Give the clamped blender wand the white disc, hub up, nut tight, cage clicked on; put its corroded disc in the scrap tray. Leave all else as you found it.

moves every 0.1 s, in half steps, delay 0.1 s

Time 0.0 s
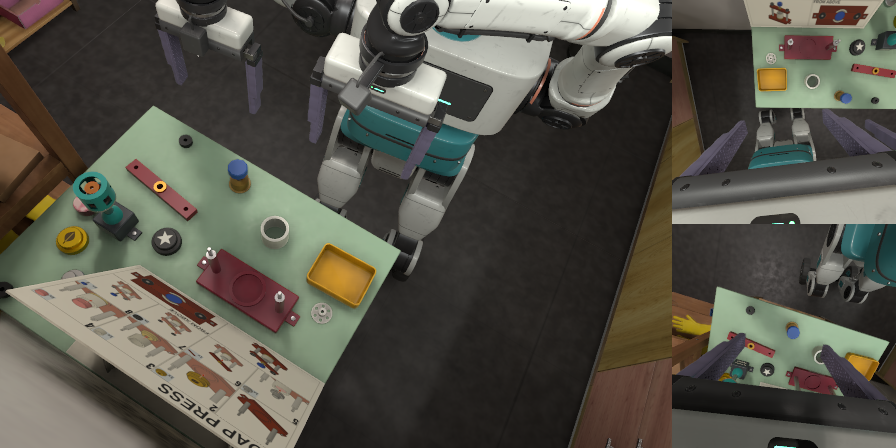C565 R466665382500600500594500465128e443617451 L524639339500600500406500535128e595587357

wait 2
R497500500500502500500
R494500501498506499500
R490498503497512498500
R489498504497516498500e500508513
R486500504498520496500e502506517
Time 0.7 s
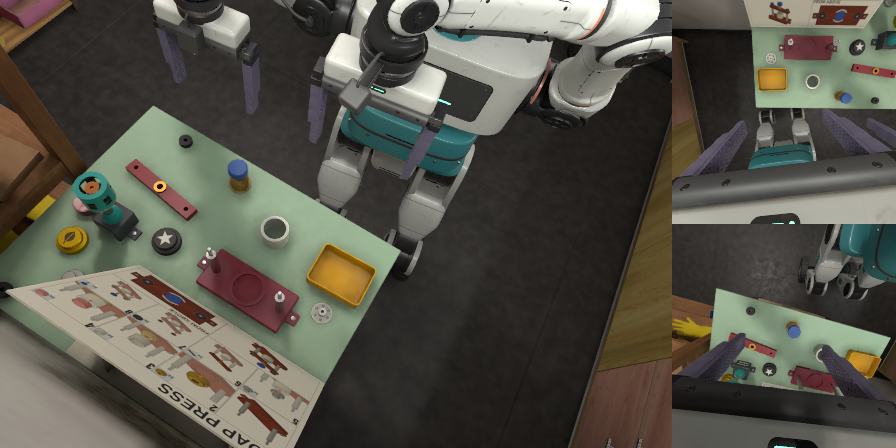C565 R464665382501600499591498459128e442619453 L524639339500600500406500535128e595587357

R483500505497524495500e499514517
R481500505497528495500e498518519
R478502505496530492500e498520519
R478504505495534491500e497526520
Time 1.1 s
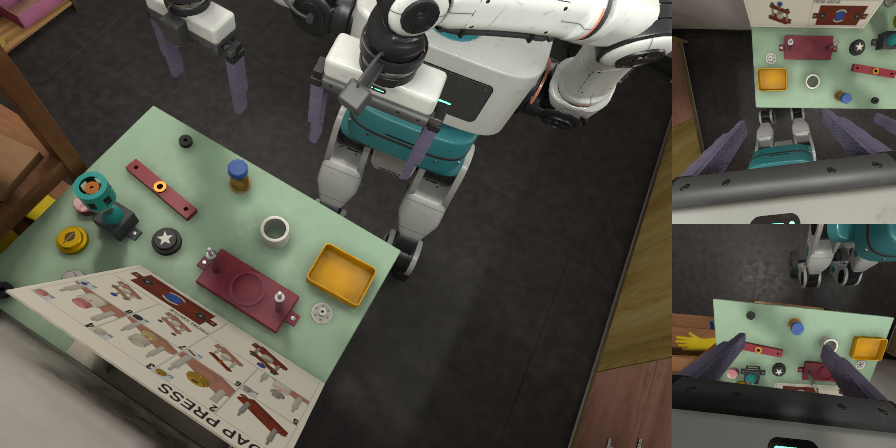C565 R461665384505600495581493442128e442622457 L524639339500600500406500535128e595587357

R478504505495536491500e497528520
R478506505496538489500e496530518
R478510503498540486500e493534515
R479512501500540484500e493536512
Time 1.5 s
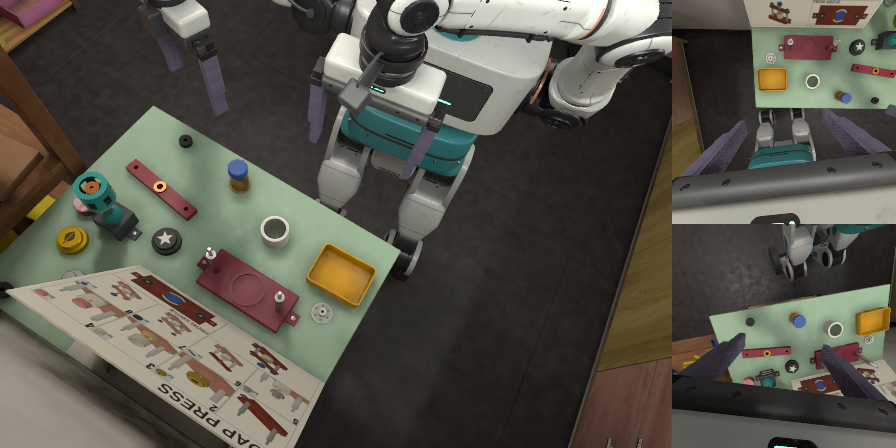C565 R456666385512599489560484422128e441630461 L524639339500600500406500535128e595587357

R480514500500540484500e493538509
R481514498500540484500e492540507
R485516493502540481500e490540500
R487518490505540481500e488542493
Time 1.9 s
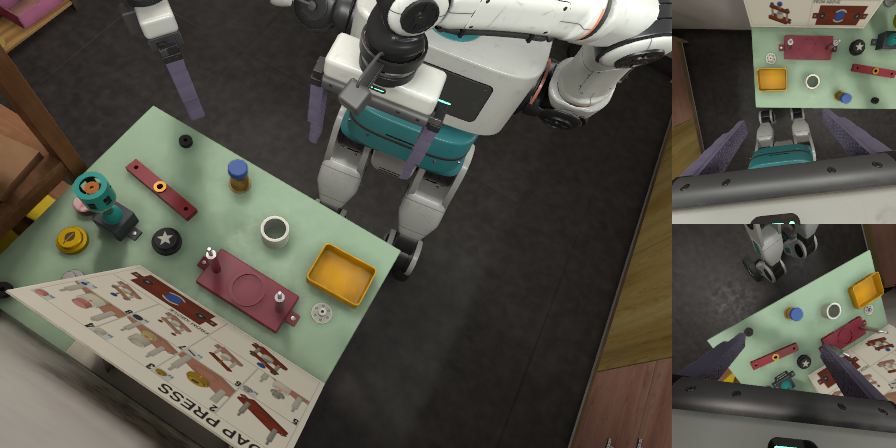C565 R452669384519597484535478409128e440637462 L524639339500600500406500535128e595587357

R491520485506540482500e487540487
R494520482506538482500e487538484
R496518479509536482500e486534476
R500518474511534483500e485528470
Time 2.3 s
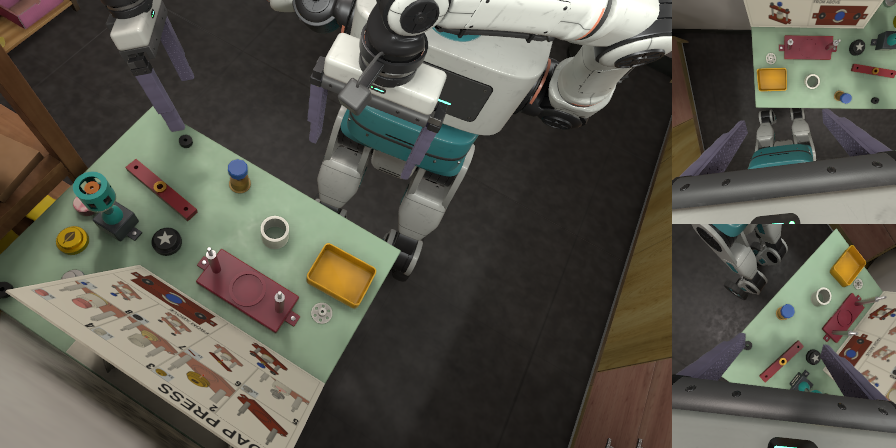C565 R449673381529594480499480402128e436647458 L524639339500600500406500535128e595587357

R502518471514532486500
R504512470514532488500e487522462
R505510468515532491500e488510463 Le501496498
R505508468516530492500e491502463 Le501502498
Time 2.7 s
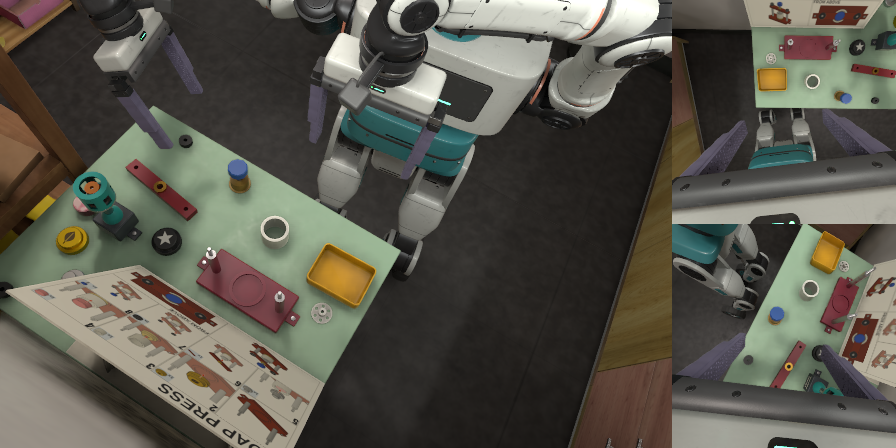C565 R450677374535592482472492404128e433652450 L524638339500600500406500535128e595586357

R504504465518532496500e492498455
R503502467518532499500e492490455 Le500500500
R501500470519530502500e495484461
R500494474518530504500e497480462
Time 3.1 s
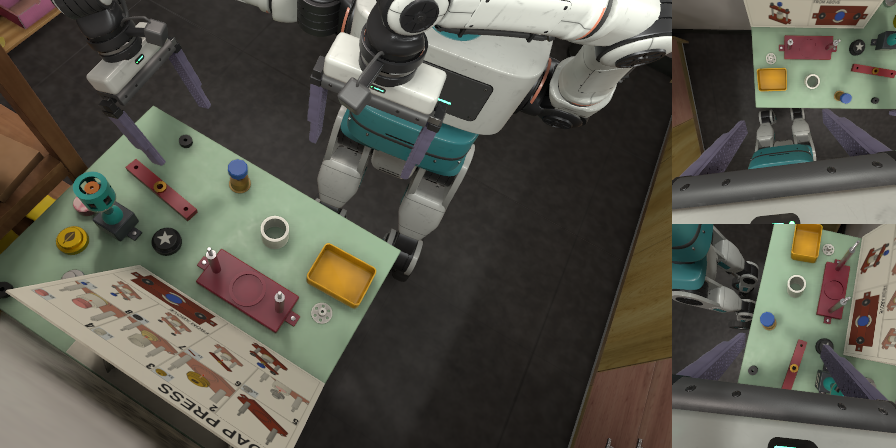C565 R451677367533593487451505413128e431650441 L524639339500600500406500535128e595586356

R497492475515530507500e499476466
R493490479515530510500e501470470
R491488483514530511500e502466471
R488486486511530511500e503468477
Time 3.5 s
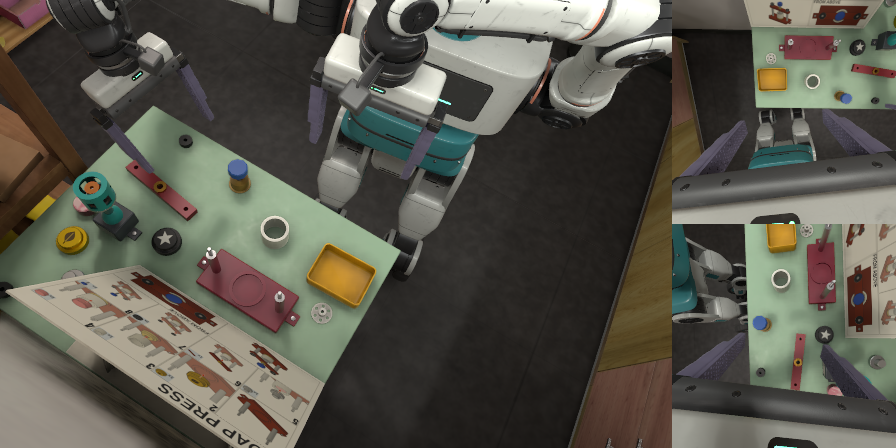C565 R450675362525596492432512428128e431643434 L524639339500600500406500535128e595587357

R487484487511528511500e505466481
R485484490510528513500e505468484
R483482492507528513500e507466485
R484482495507526513500e507468491
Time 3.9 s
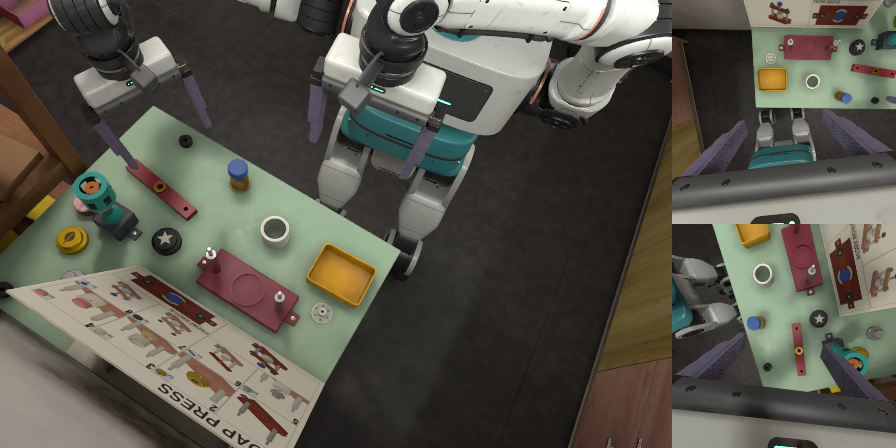C565 R447672360515599496416511446128e432636430 L524639339500600500406500535128e595587357

R484482498506524512500e507470491
R484484500504520511500e507474495
R484484500503518510500e507478498
R487486500503516510500e507480498
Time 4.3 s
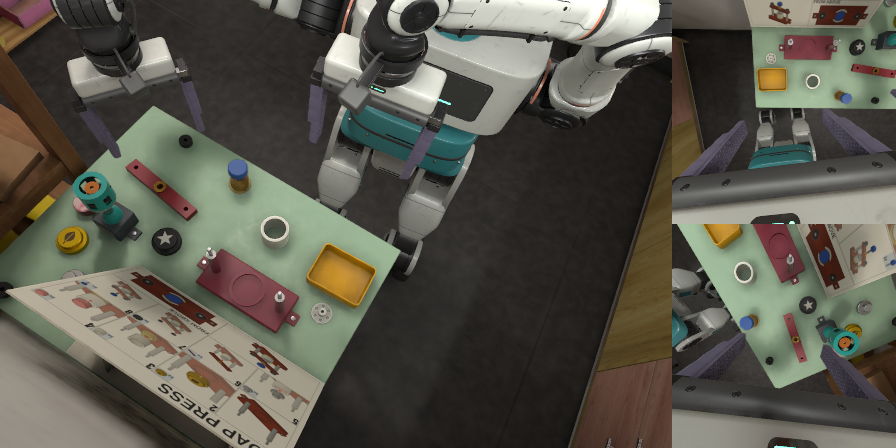C565 R443668359506600498408505462128e434630429 L524639339500600500406500535128e595587357

R489488501502514507500e505484497
R492492501502510504500e503488500
R494494501502506504500e503492500
R497496500500504503500
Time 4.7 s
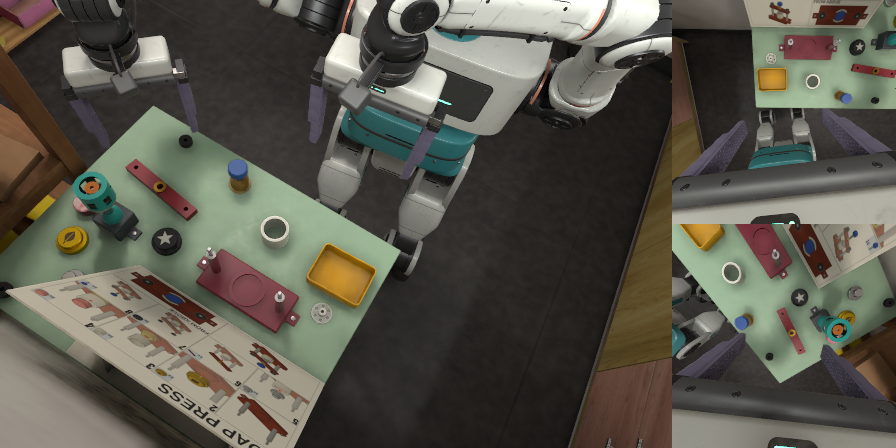C565 R441666359501600500404501471128e435627428 L524639339500600500406500535128e595587357

hold
hold
R489506494500506500487
R477514487500514500470
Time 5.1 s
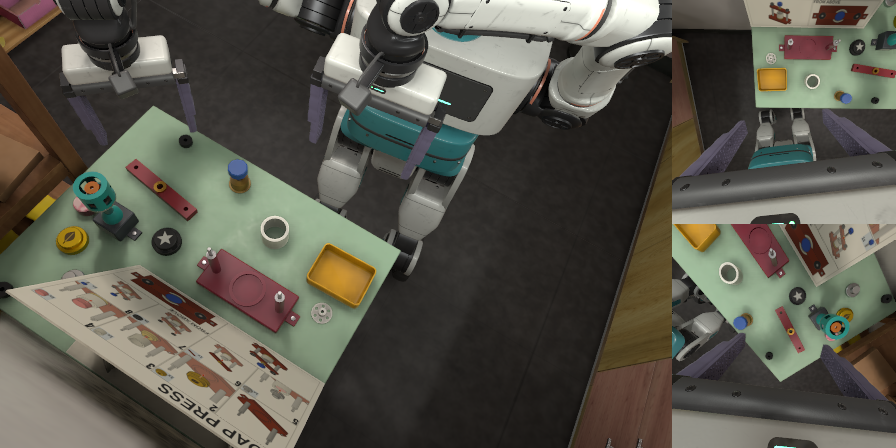C565 R440666359500600500404500473128e435628428 L524639339500600500406500535128e595587357

R456520475500530500500
R434522464500546500460
R419528457500560500468
R418532456499568502485
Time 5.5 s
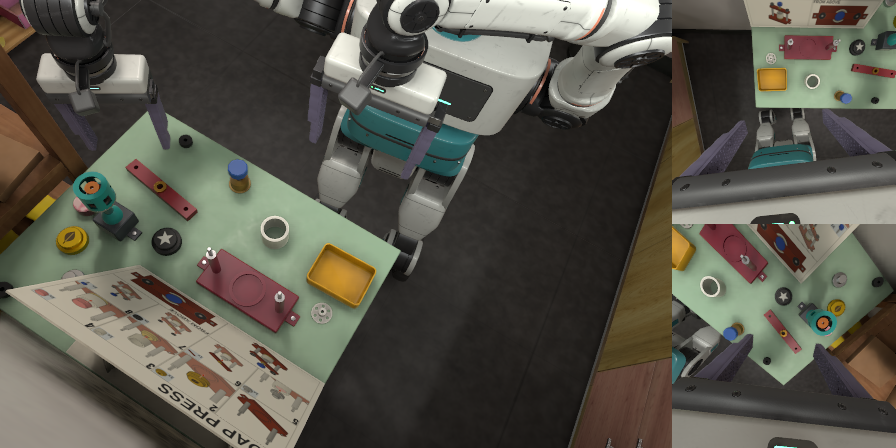C565 R429670353501600500400501500082e435628422 L524639339500600500406500535128e595587357

R424540458499566502500e508496458
R434544464499556502500
R457538477499538502500
R480530490499520502500
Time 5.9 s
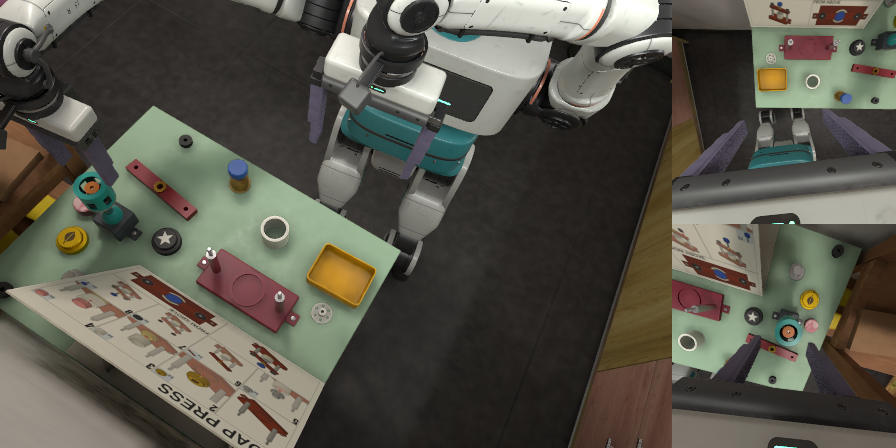C565 R413679345501600500410501545077e437628414 L524639339500600500406500535128e595587357

R495516496499508502500
hold
R500500500
hold
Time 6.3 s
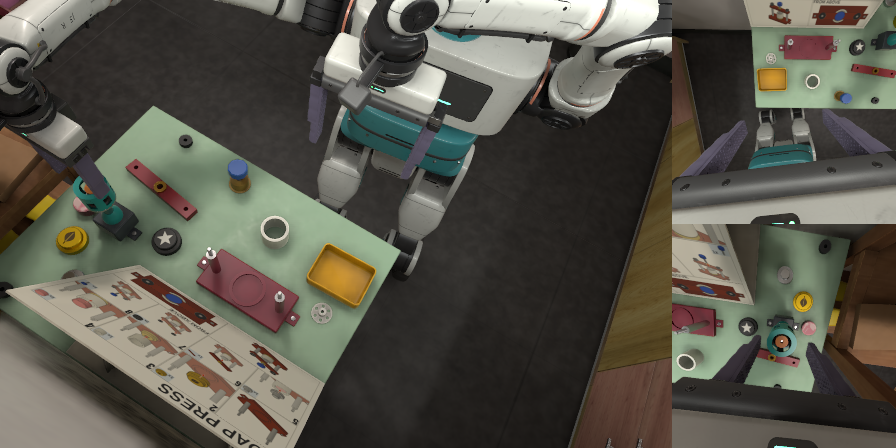C565 R412682344500600500413500550077e436629414 L524639339500600500406500535128e595587357

R500502500500500500491
R506512499
R509528502
R506546502
R502556501500500500500
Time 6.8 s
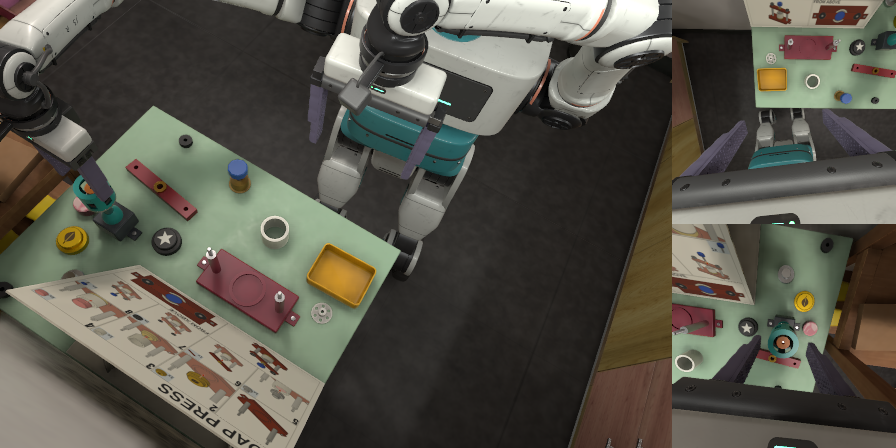C565 R413686344500600500413500550071e435631415 L524639339500600500406500535128e595587357

R500550500
R500538500
R500520500
hold
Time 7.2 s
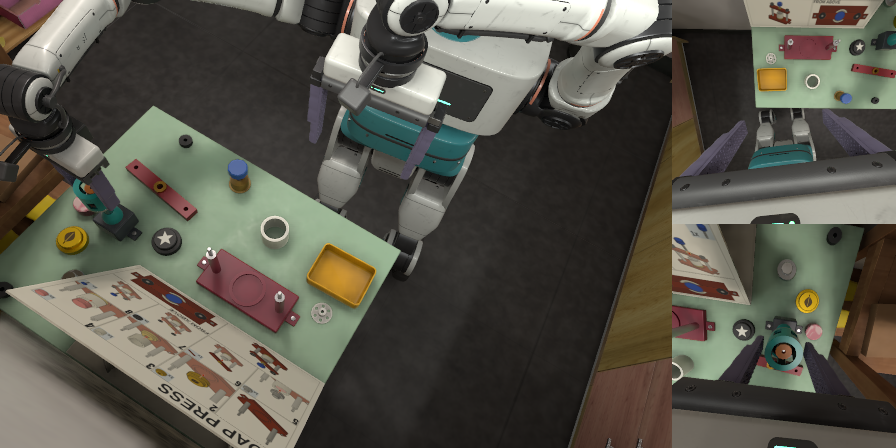C565 R413696345500600500413500550068e434634416 L524639339500600500406500535128e595587357

hold
R500500500500500500471
hold
hold
hold
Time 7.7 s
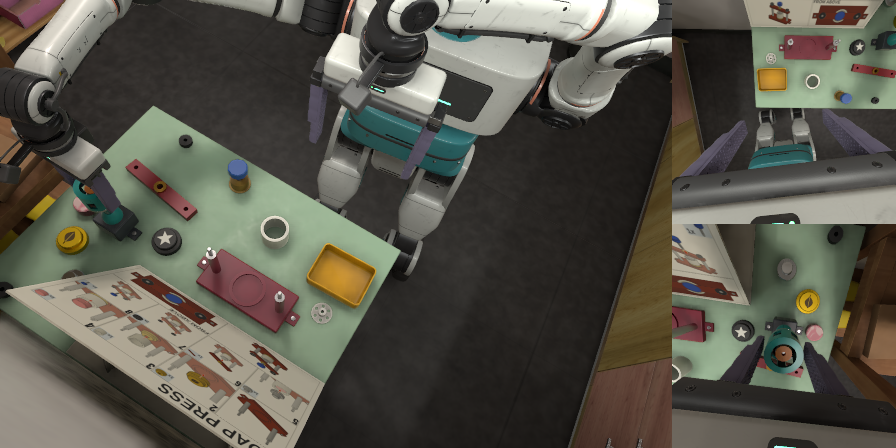C565 R413696344500600500413500550055e434634416 L524639339500600500406500535128e595587357

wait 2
R500488500
R500476500
R500460500
R503456500
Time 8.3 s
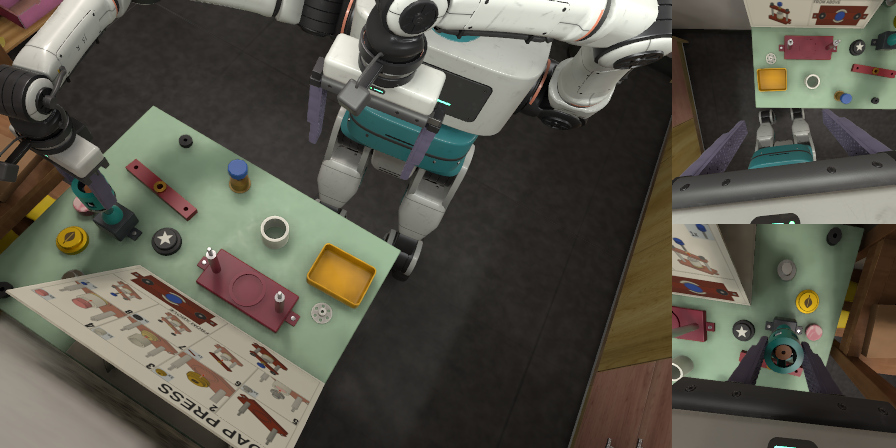C565 R413693344500600500413500550055e435633416 L524639339500600500406500535128e595587357

R507456501500502500500
R519464502500508500500
R548482504500518500500
R576502507500528500500e497494523
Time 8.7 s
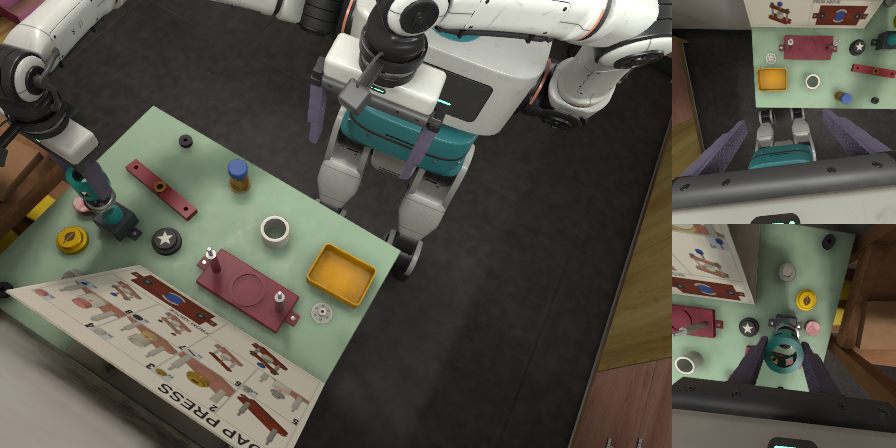C565 R416684345500600500416500554055e435631417 L524639339500600500406500535128e595587357

R595518509500540500500e496498528
R601530511501548498500e497502520
R601540511501554498500e497504513
R599546510500556497500e498504506
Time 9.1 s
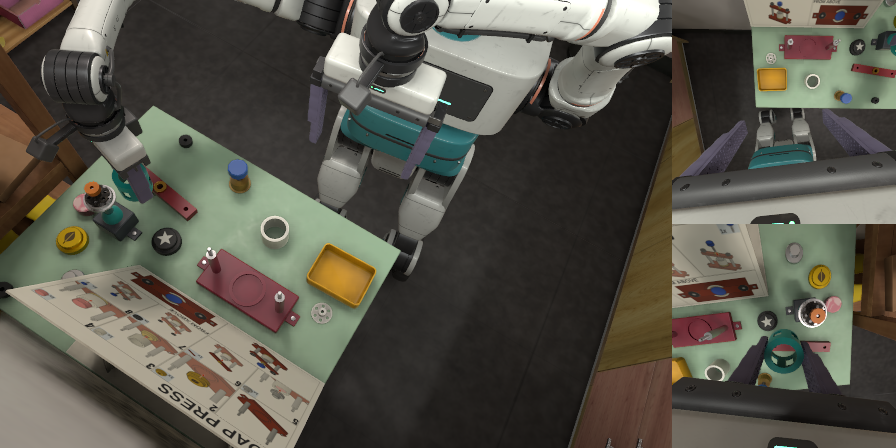C565 R437689347499600500437499577055e435630421 L524639339500600500406500535128e595587357

R595552509500558497500e500502497
R592558509500558497500
R586568507501556498500
R576576507501552498500
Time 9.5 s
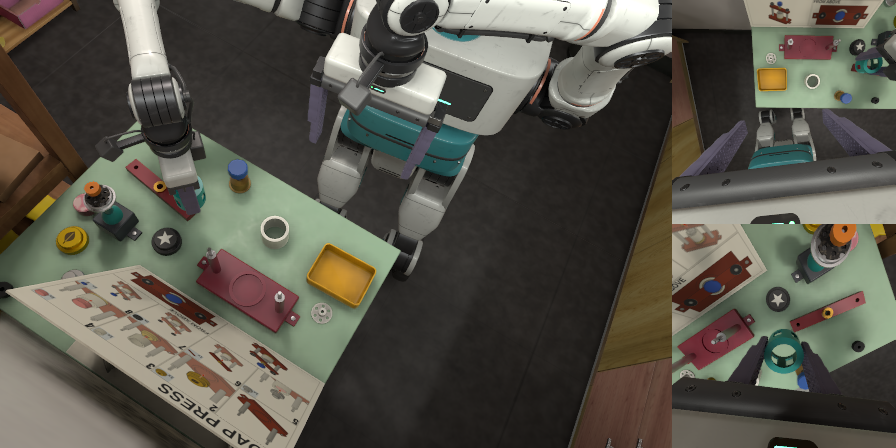C565 R456699348499600500470500595055e435631420 L524639339500600500406500535128e595587357

R559582506498546499500
R540586504498538499500
R522574502500522497500
R507556501498510499500e500512487
